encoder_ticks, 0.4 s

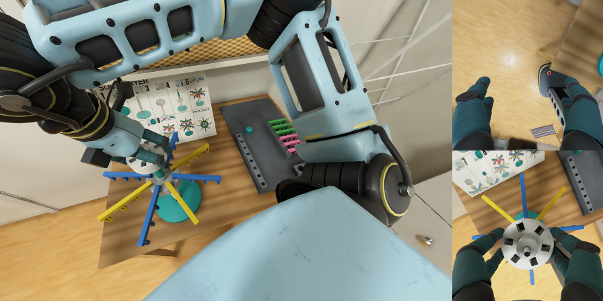R joints 126 16 -96 108 -67 94 44, 366 -20 298, 19 -19 -96, -71 -70 0, 69, tips 19 -43 131, 19 42 131, -19 42 131, -19 -44 131. L joints 23 102 -11 123 -74 94 -60, 354 379 236, 0 0 -100, 0 -100 0, 112, tips 19 66 131, 19 -66 131, -19 -66 131, -19 66 131. Torso joints 632. Base. Head -38 54. Camera 110 -43 573, 46 -36 -81, -62 -79 0
3487,2225,951,3277,1289,3121,2548,69,19,-43,131,19,42,131,-19,42,131,-19,-44,131,2304,3211,1924,3447,1207,3115,1365,112,19,66,131,19,-66,131,-19,-66,131,-19,66,131,632,0,0,2048,1616,2663

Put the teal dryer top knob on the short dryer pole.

3487,2223,952,3275,1290,3122,2548,80,19,-48,131,19,49,131,-19,48,131,-19,-48,131,2305,3211,1923,3447,1207,3115,1365,112,19,66,131,19,-66,131,-19,-66,131,-19,66,131,632,0,0,2048,1617,2663
